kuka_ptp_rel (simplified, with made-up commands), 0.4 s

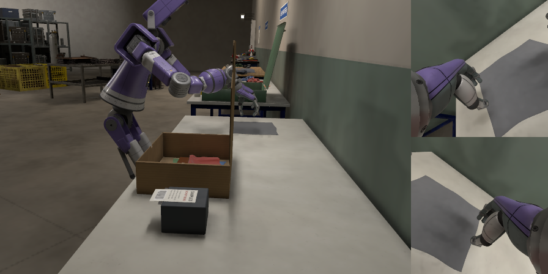R joints 72 29 -56 88 27 -72 48, 609 -117 905, 3 0 -100, 100 1 3, 47, tips 15 16 124, 21 78 125, 4 78 126, -13 78 122. L joints 58 16 -30 90 12 -80 31, 605 117 904, 4 0 -100, -100 -2 -4, 47, tips 15 -16 124, 21 -78 125, 4 -78 125, -13 -78 122. Torso joints 468. Base. Camera 585 -1969 1251, -10 96 -25, 99 11 1

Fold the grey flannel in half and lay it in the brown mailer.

R: PTP_REL {A1 0.85, A2 -6.25, A3 -0.81, A4 -16.83, A5 0.69, A6 9.21, A7 -5.56}
R: GRIP(46.9)
L: PTP_REL {A1 3.30, A2 -3.72, A3 -0.67, A4 -16.69, A5 -0.14, A6 10.09, A7 -2.18}
L: GRIP(46.8)
